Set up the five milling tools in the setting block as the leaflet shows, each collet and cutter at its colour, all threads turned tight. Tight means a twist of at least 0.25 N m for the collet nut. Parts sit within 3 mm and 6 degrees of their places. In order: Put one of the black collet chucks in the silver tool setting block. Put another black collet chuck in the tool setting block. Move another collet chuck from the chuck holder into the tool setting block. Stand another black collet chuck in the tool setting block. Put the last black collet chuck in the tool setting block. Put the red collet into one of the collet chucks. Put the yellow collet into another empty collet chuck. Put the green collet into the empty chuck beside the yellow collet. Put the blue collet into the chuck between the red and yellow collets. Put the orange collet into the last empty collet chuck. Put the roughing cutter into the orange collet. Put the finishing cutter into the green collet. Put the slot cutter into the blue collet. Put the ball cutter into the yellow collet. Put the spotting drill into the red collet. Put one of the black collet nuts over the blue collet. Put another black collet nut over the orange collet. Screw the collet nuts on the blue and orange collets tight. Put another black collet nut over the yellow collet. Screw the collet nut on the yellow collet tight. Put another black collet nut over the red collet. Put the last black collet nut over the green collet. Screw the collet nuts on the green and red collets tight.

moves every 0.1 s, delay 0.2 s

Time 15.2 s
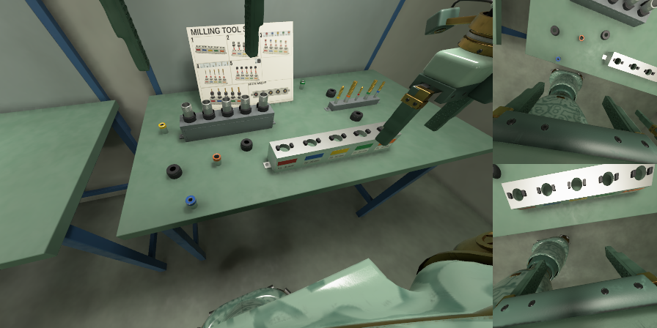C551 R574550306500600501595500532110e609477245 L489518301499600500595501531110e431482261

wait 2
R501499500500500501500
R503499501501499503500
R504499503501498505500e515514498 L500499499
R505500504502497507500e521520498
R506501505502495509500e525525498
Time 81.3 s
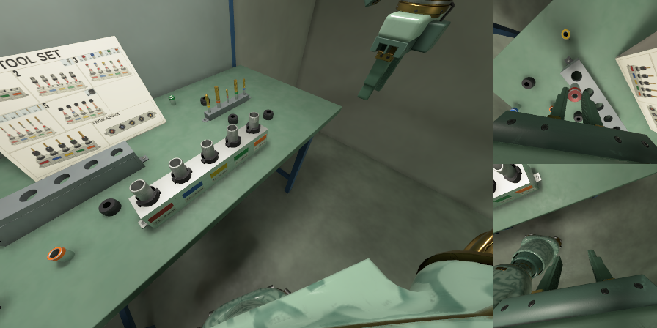C551 R568545334500600501577500564049e619513289 L367561284500600501515499599025e368521213

L552496506500519499500
L552496506500519500500
L552497506500519500500
L552497506500519499500
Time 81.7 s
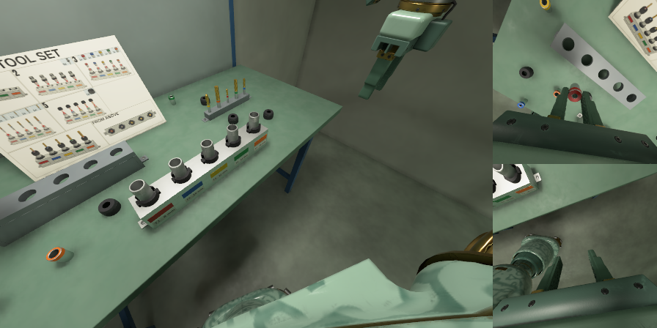C551 R568545334500600501577500564049e619513288 L389560287499600500541500591025e369518219

L552497506500519499500
L552496506500519499500
L552497506500519499500
L552497506500519499500
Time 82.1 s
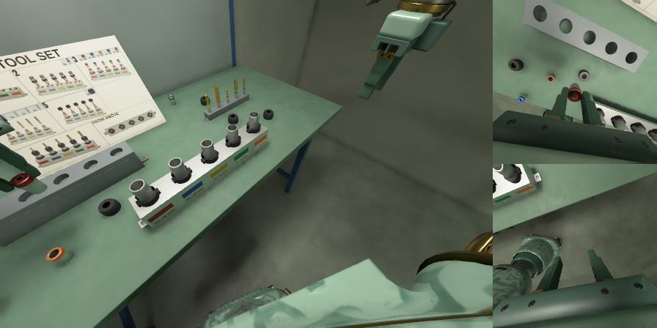C551 R568545334500600501577500564049e619513288 L410559289499600500564500577025e373514229

L552497507500519499500
L552497506500519499500
L549499506500518499500
L536506504500513500500
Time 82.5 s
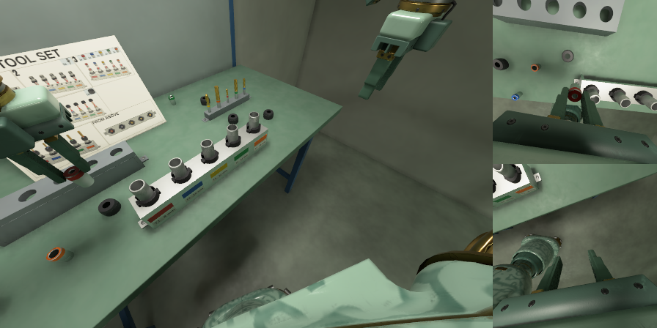C551 R568545334500600501577500564049e619513288 L432558292499600500583501556025e380511244

L521513502500508499500
L509511500
hold
L501500499
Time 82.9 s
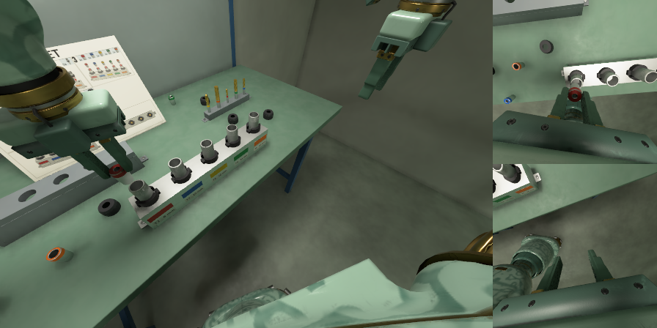C551 R568545334500600501577500564049e619513288 L444561293500600500591500542025e385511251

hold
hold
hold
hold
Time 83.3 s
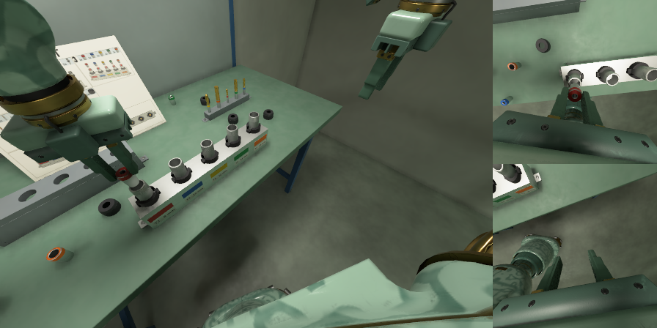C551 R568545334500600501577500564049e619513288 L445562293500600500591500542025e385512251

L500505501
L499511501
L499516501
L499518500
L500517499
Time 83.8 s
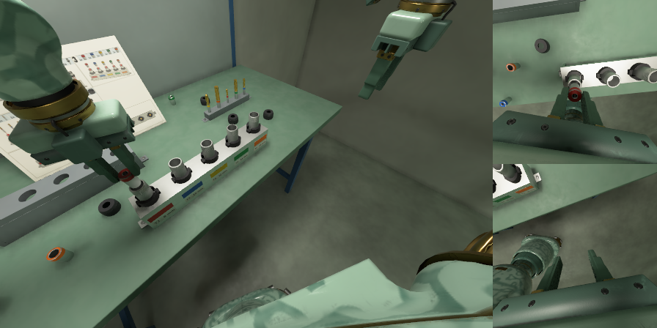C551 R568545334500600501577500564049e619513288 L445565294500600500591500542025e385514252

L500514499
L500508499
hold
hold
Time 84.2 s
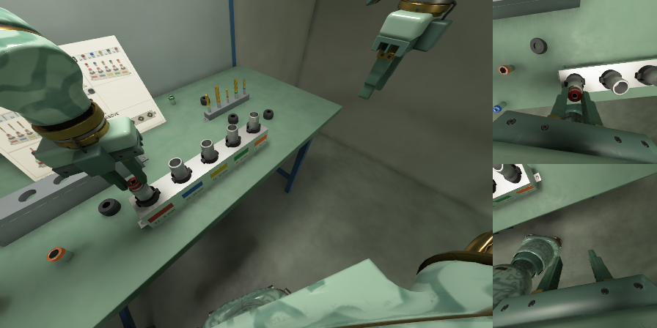C551 R568545334500600501577500564049e619513288 L444572294500600500591500542025e384517253

L500501499500500500518
hold
hold
hold
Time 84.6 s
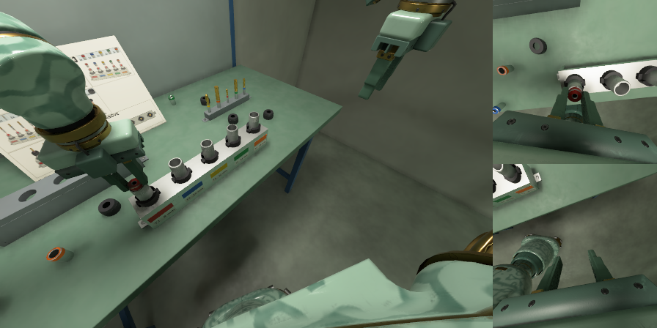C551 R568545334500600501577500564049e619513289 L444572294500600500591500542041e384517253

hold
hold
L499489500
L495480499500499500500
L480482495500494500500
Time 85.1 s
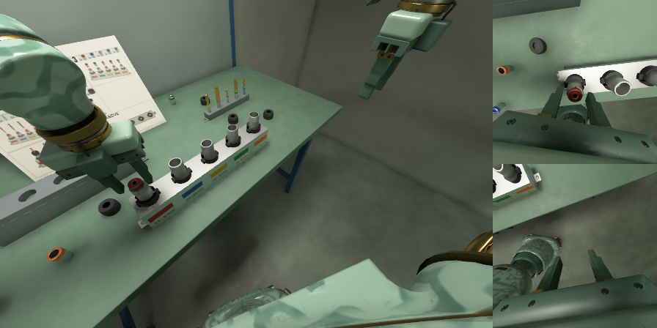C551 R568545334500600501577500564049e619513288 L444571294500600500591500542043e384516252

L462491491500489500504
L450500489500487500500
L447506489500486501500
L448508489500485501500
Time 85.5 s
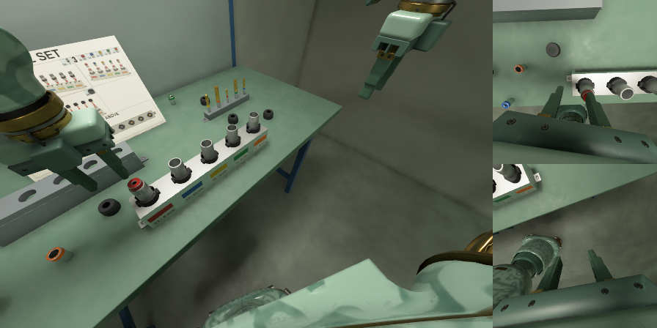C551 R568545334500600501577500564049e619513288 L430566291500600500585499553047e377516241

L448508489500485501500
L447509488500485501500
L446509488500485501500
L447509489500485501500
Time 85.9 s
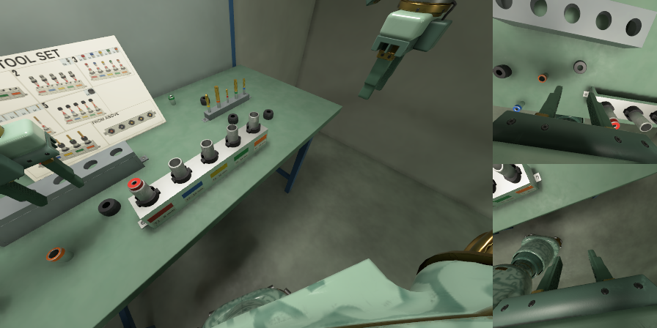C551 R568545334500600501577500564049e619513288 L408570287500600501571499570047e370521225

L447509489499485501500
L447509489500485501500
L446509488500485501500
L446509488500485501500
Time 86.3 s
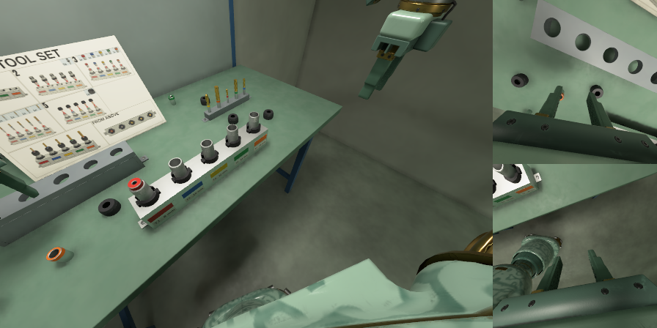C551 R568545334500600501577500564049e619513288 L386574283500600501554499584047e367526212

L446509489500485501500
L447508489500485501500
L447508489500485501500
L446509488500485501500
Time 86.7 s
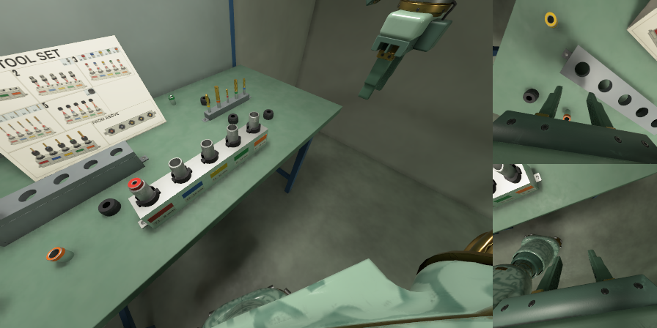C551 R568545334500600501577500564049e619513288 L363577278500600501534499594047e366530205

L447510489500486501500
L450516489499487501500e500500504
L456521491500488502500e500501506
L472523494500492502500
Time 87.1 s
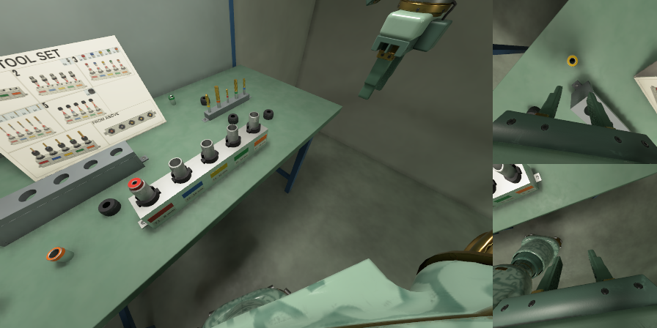C551 R568545334500600501577500564049e619513289 L341583274501600500514499599047e366531205

L487523497500496501500
L496514500
L499505500
hold
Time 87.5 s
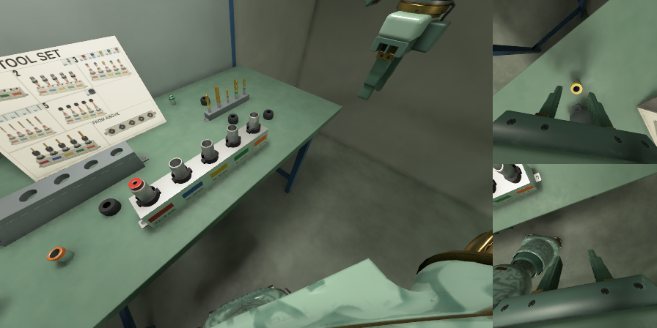C551 R568545334500600501577500564049e619513289 L333591273500600500506500600047e366533207

hold
hold
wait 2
L500504501
L500509502
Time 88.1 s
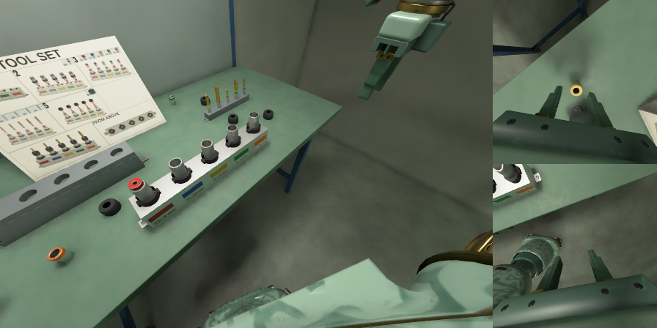C551 R568545334500600501577500564049e619513289 L333592273499600501506499600047e366533207

L501512502
L501511501
L500506500
hold
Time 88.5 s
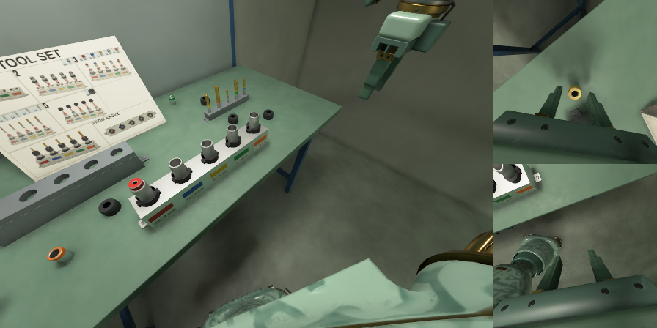C551 R568545334500600501577500564049e619513289 L334596273500600501506499600047e366534208

hold
L501499500500500500460
L501499500500500500460
L500499500500500500462
hold
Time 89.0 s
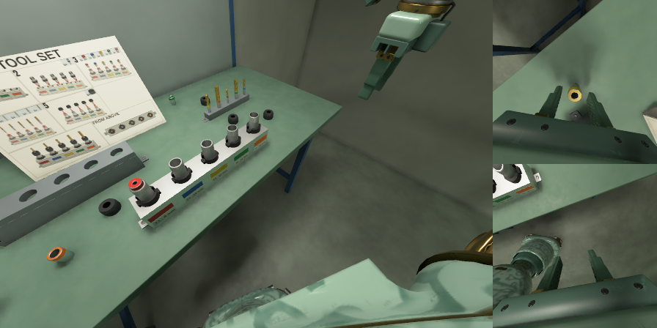C551 R568545334500600501577500564049e619513289 L334597273500600501506500600025e366534208

hold
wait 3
L501488499
L503475500
L510462503500502500500
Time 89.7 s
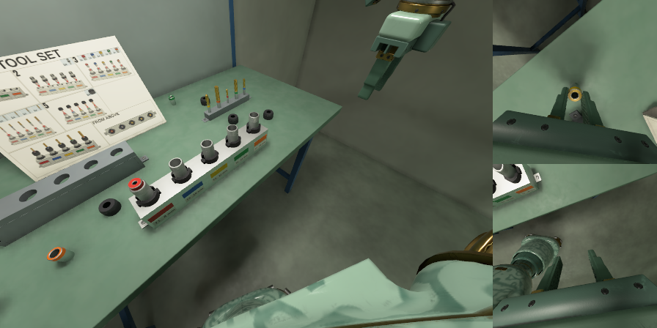C551 R568545334500600501577500564049e619513289 L333596273500600500506500600025e366534208

L518456507500504500500
L531460512500507500500
L542469516499509500500
L549479518499511500500
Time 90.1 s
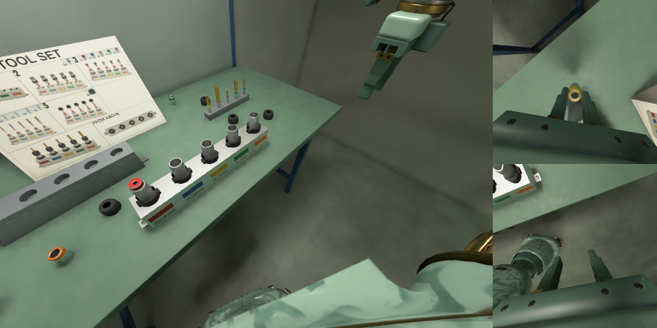C551 R568545334500600501577500564049e619513289 L339580275499600501510499599025e366530207

L553487520500512499500
L554492520500512499500e501492514
L555493520500512499500e502490518
L555492520500512499500e502490521
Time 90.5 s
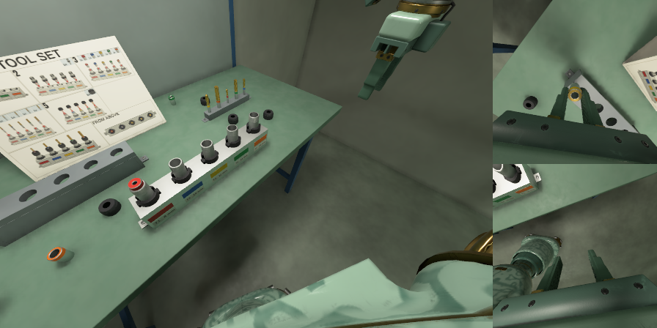C551 R568545334500600501577500564049e619513289 L360573283499600501526500596025e367527211

L555492520500512499500e506490524
L554493520500511499500
L554493519500511499500
L554492519500512499500
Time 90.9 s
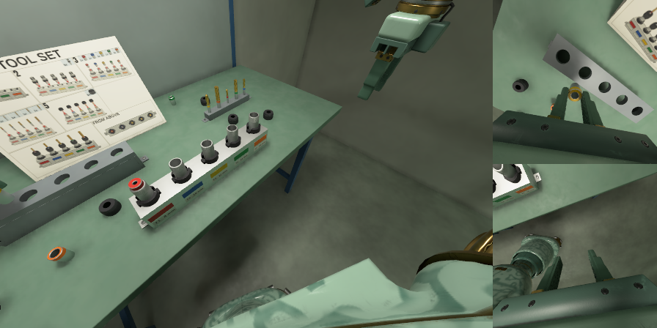C551 R568545334500600501577500564049e619513289 L382570291499600501542500591025e369522221

L555492520500512500500
L555493520500512500500
L555493520500512499500
L554493520500512499500
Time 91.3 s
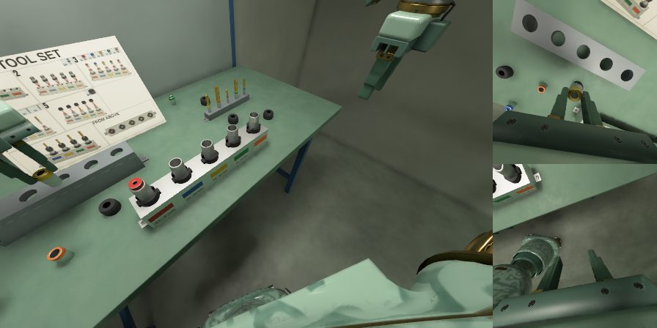C551 R568545334500600501577500564049e619513289 L405567299498600500557501582025e374518236

L554493520500512499500
L555493520501512499500
L555492520501512499500
L554492519500512500500
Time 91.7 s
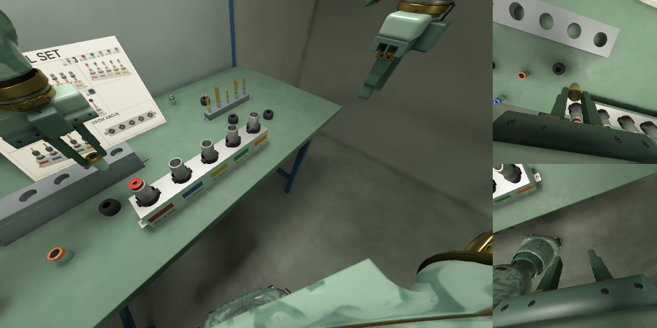C551 R568545334500600501577500564049e619513289 L428564307499600500570501571025e385514252

L554493519500512500500
L555493520501511499500
L555493520501511499500
L554493520500512499500
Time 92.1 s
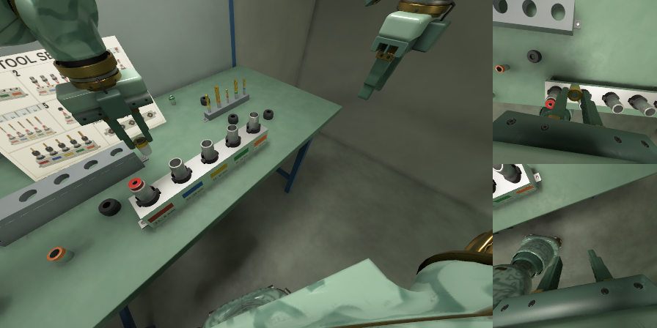C551 R568545334500600501577500564049e619513289 L450561315498600500582501558025e401511267

L551494519500511500500
L538503513501508500500
L523512507501505499500
L509511503
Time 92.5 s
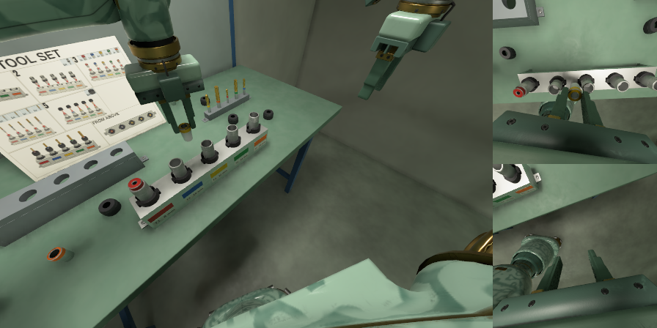C551 R568545334500600501577500564049e619513288 L472558323498600500590502544025e419509276

L503504501
hold
hold
hold
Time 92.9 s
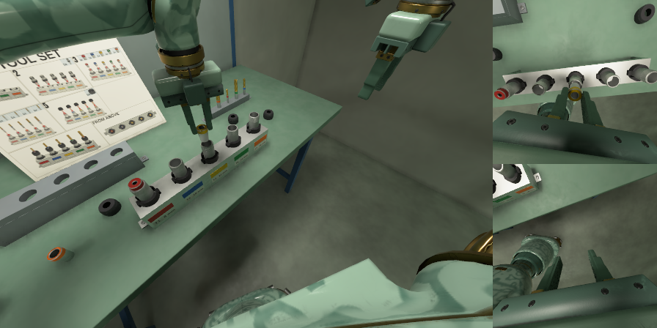C551 R568545334500600501577500564049e619513288 L476562325500600500591500542025e421511277

hold
hold
L500505499
L501511498
L501516498
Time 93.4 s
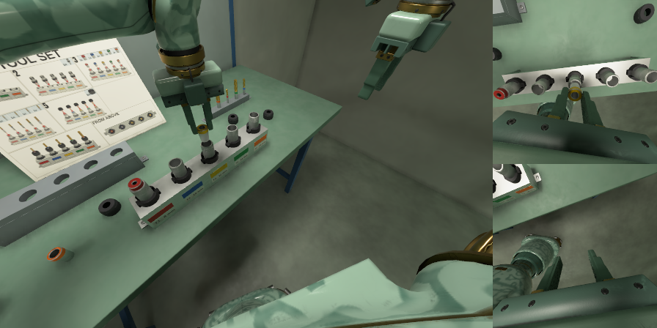C551 R568545334500600501577500564049e619513289 L476563325500600500591500542025e421512277

L500517499
L500516499
L500514499
L500508499
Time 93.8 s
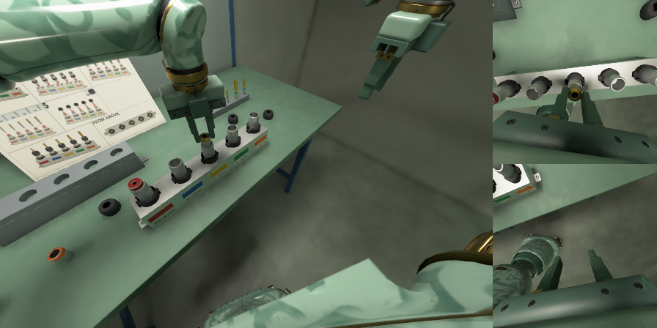C551 R568545334500600501577500564049e619513288 L476570324500600500591500542025e420516278

hold
hold
L500501499500501500518
hold
L500501499500500500500
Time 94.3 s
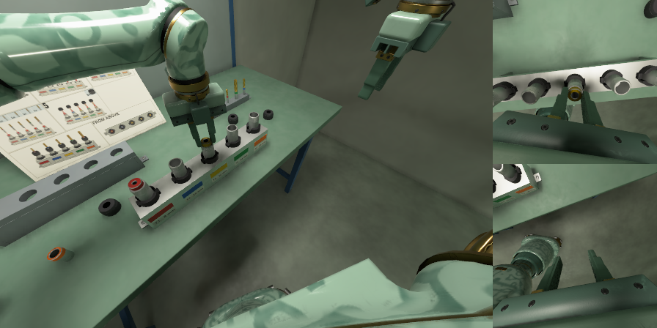C551 R568545334500600501577500564049e619513289 L476572324500600501591500542025e419517278

L500499500
hold
hold
hold
L499489499
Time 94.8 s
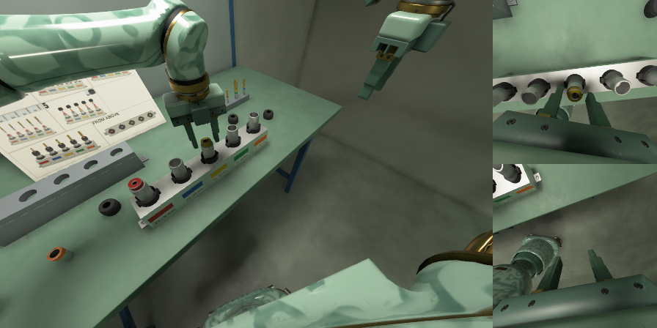C551 R568545334500600501577500564049e619513289 L476572324500600501591500541043e419517278

L495479498500499500500
L479479494500497500500
L461487489500495500500e466497484
L449495487500493500500e457502479
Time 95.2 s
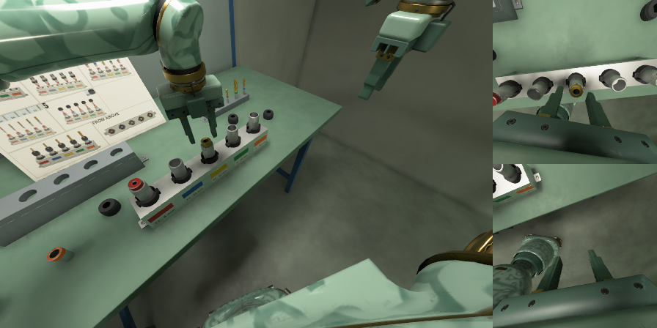C551 R568545334500600501577500564049e619513289 L472566323500600501590500543043e416513276

L446500486500492500500e458501476
L446502485500492500500e460500473
L446502485499492500500e462503471
L446502485499492500500
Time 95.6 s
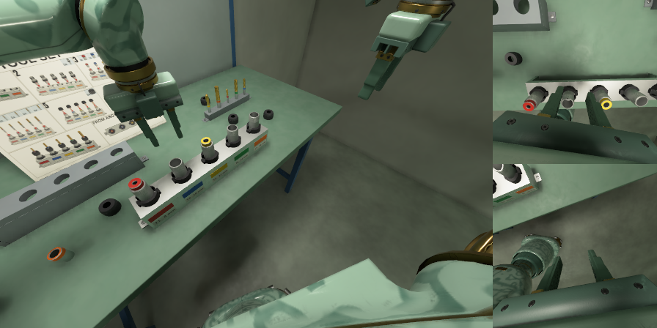C551 R568545334500600501577500564049e619513288 L451565318500600502585499552043e399514266

L446502485499492501500
L446503485499493501500
L446502486500493501500
L446502486500492501500
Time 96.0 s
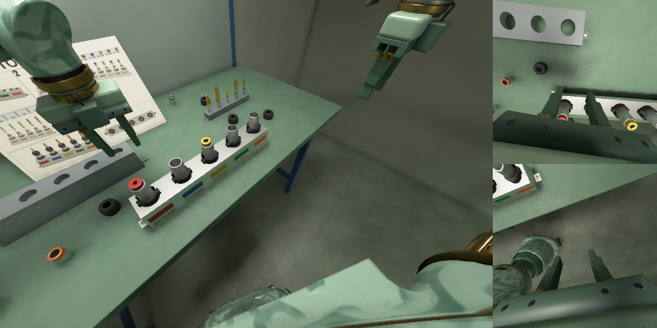C551 R568545334500600501577500564049e619513289 L428566312500600501579500562043e385516253

L449502486499492500500
L459502489499494500500
L471501492500496501500
L484500495500498501500
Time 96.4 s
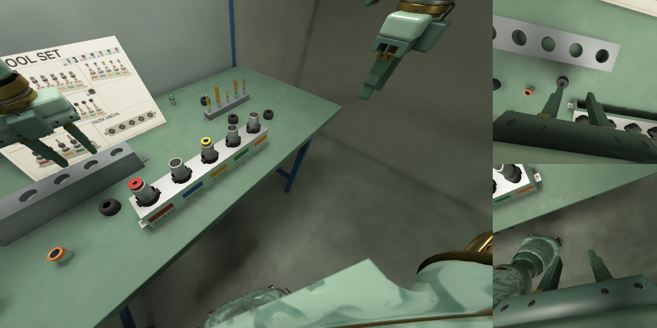C551 R568545334500600501577500564049e619513289 L407567307500600500572499569043e377517241

hold
hold
L501500500
hold
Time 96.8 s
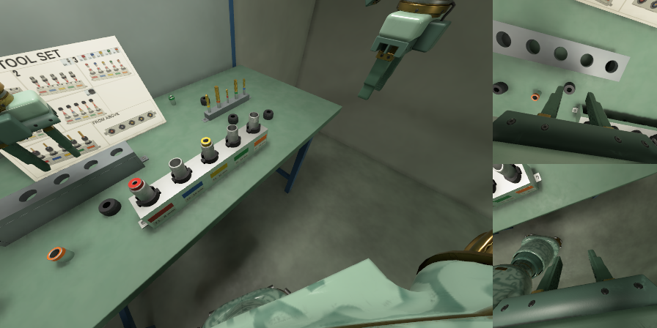C551 R568545334500600501577500564049e619513289 L403567306500600500571500571043e375518239

hold
B500499499
B502498499
B504497498
B505495497
